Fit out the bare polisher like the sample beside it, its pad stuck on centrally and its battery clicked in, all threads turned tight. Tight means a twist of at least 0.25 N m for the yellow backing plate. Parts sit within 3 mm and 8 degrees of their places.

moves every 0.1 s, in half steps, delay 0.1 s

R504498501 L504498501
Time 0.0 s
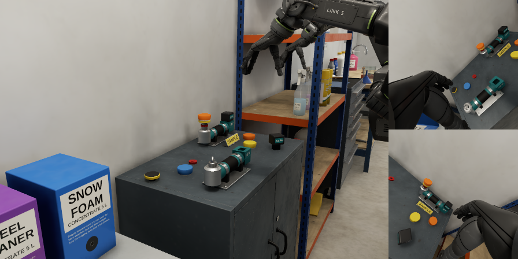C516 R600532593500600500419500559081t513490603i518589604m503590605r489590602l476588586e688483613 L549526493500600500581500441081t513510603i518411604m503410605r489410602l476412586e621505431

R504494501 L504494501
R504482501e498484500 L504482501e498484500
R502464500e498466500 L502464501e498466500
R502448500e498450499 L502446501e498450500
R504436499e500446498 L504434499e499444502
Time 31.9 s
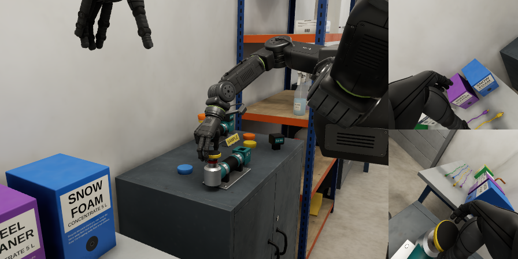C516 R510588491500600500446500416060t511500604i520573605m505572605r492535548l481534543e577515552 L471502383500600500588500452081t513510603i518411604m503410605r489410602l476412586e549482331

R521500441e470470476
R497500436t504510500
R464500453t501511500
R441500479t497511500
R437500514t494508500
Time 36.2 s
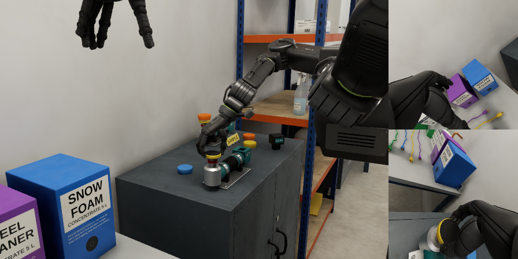C516 R513587493500600500402500483044t511511604i520568605m505569605r492534548l482534544e579518554 L471502383500600500588500452081t513510603i518411604m503410605r489410602l476412586e550482331

R501500503500576500500e446492466
R504500501500576500500t505532491r500501499l500500499e435472452
R503500503500576500500e431452440
R503500503500576500500e431438432
R503500503500576500500t509532491r500501500e434434423
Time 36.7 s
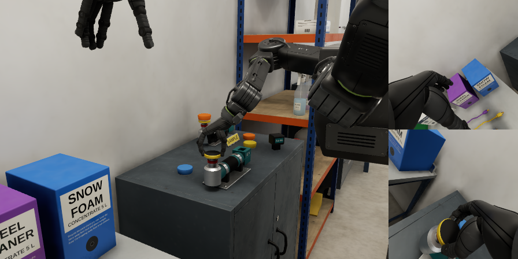C516 R513587493500600500408500538044t509512604i521567605m505569605r491535547l482535543e568515547 L471502383500600500588500452081t513510603i518411604m503410605r489410602l476412586e550481331

R505500504502572501500e441438421
R505498504503558499500t512532491e455454436
R503500503500500500500e499498497
Rt515532491m499483495e514518523
hold
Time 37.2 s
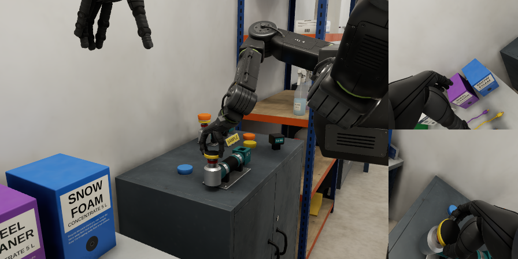C516 R512587492500600501431499572043t506512604i522567605m506569605r492536547l481535543e558504534 L470502383500600500588500452081t513510603i518411604m503410605r489410602l476412586e550481331

hold
R503500499
Rt511532491m499485496
Rt506516498i498492499m500493499
R504498501t501500500i501500500m501500500e498488493
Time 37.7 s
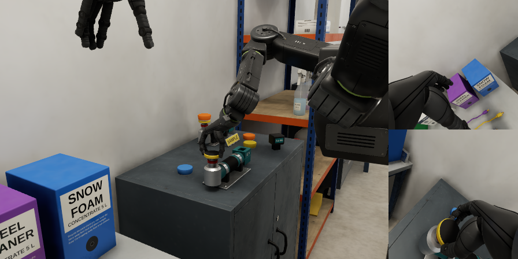C516 R513587493500600500425500566044t510511604i522567605m505568605r492536547l481535543e560506537 L471502383500600500588500452081t513510603i518411604m503410605r489410602l476412586e550482331

Rt500499500i500501500m500501500e497486491
Rt501498500i500502500m500501500
R503498499t501498500i499502500m500501500
Rt501497500i500503500m500502500
R505482506t501492500i499508500m500509500r500499503l500500501e507476498
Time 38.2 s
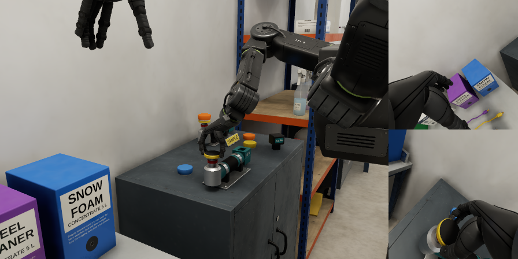C516 R513587493500600500425500566049t510508604i522570605m506571605r492536547l481535543e559505536 L471502383500600500588500452081t513510603i518411604m503410605r489410602l476412586e550482331

R510460516t502490500i498510500m500513500l501498504e521440494
R520452544t502493500i498507500m500509500r500498504l500499503e547430511
R532462577m500502500r500499505l501499505e573450540
R544482606m499498500e595484570
R550498621l501499503e608510582
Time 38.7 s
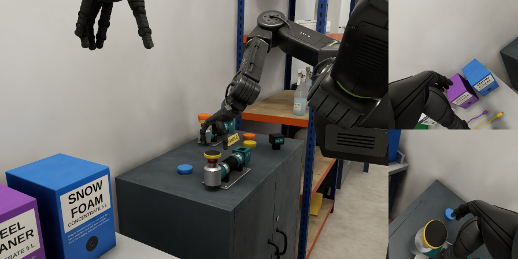C516 R515580499499600500425500566070t512499604i520580605m506582605r492534552l482534546e566495538 L471502383500600500588500452081t513510603i518411604m503410605r489410602l476412586e550482331

R551508625r500500502e616528583
R549512623m500499500l500500501e627556582
R548512620l500500501e641576578
R550514621e646590563
R551514623e647590544
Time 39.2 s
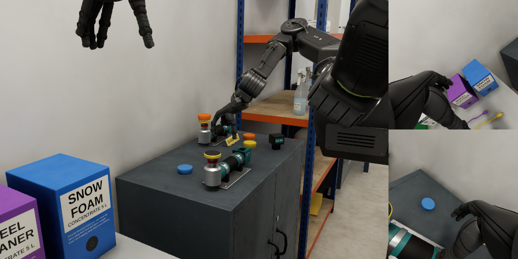C516 R525581525499600499425500566069t512498604i520580605m505580605r492534555l482533550e593503556 L471502383500600500588500452081t513510603i518411604m503410605r489410602l476412586e549482331

R551512623e641586526
R551512625e629570509
R549512624e614556498
R549512623
R550512621
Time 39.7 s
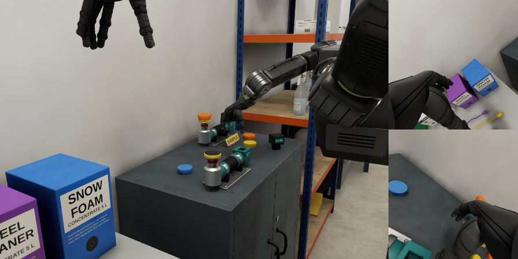C516 R536584553500600499425500566069t512498604i520580605m505580605r492534556l482533550e623520562 L471502383500600500588500452081t513510603i518411604m503410605r489410602l476412586e549482331

R549510623
R549512623
R547510622
R548510620
R548510620
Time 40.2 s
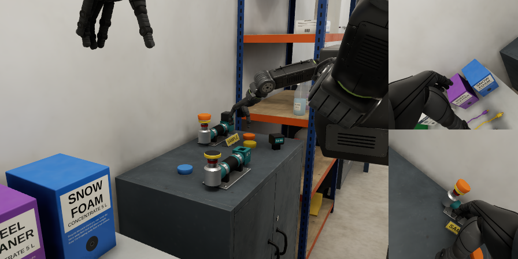C516 R547587580500600499425500566069t512498604i520580605m505580605r492534556l482533550e638525559 L471502383500600500588500452081t513510603i518411604m503410605r489410602l476412586e549482331

R550512621
R548512620
R548514620
R545526615503500499500
R543540608
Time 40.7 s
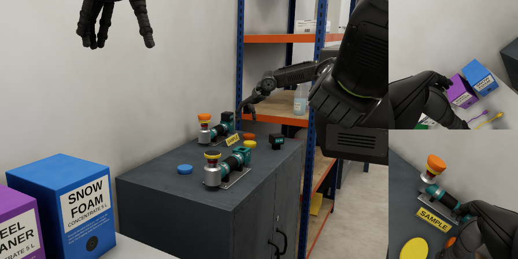C516 R557590606499600499425500566069t512498604i520580605m505580605r492534556l482533550e639526558 L471502383500600500588500452081t513510603i518411604m503410605r489410602l476412586e549482331

R532558584
R521568553
R510558522
hold
R501510498
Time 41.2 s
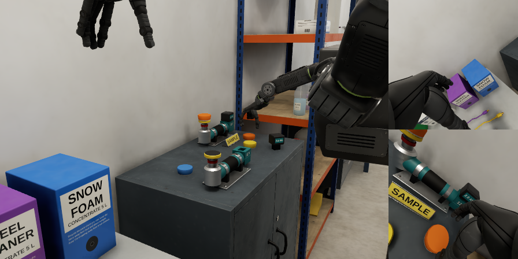C516 R564603623500600500425500566069t512498604i520580605m505580605r492534556l482533550e630529561 L471502384500600500588500452081t513510603i518411604m503410605r489410602l476412586e549482331

hold
hold
hold
hold
hold
R497498495
